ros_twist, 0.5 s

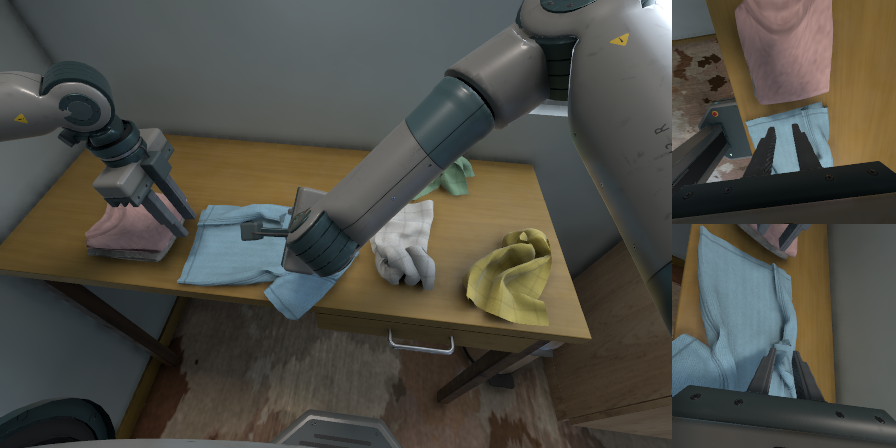R 510 145 895, 61 35 -71, 78 -12 61, 30. L 467 343 921, 0 -15 -99, 100 0 0, 30. Base. Head 7 53. Camera 129 12 1414, 60 7 -80, 12 -99 0

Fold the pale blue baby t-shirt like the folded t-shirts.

right_twist: {linear: {x: -0.096, y: -0.027, z: 0.044}, angular: {x: -0.08, y: 0.62, z: 0.11}}
right_gripper: {position: 0.033}
left_twist: {linear: {x: -0.069, y: -0.014, z: -0.018}, angular: {x: 0.18, y: 0.00, z: -0.01}}
left_gripper: {position: 0.030}
cmd_vel: {linear: {x: 0.000, y: 0.000}, angular: {z: 0.000}}
head: {pan: 0.00, tilt: 0.00}
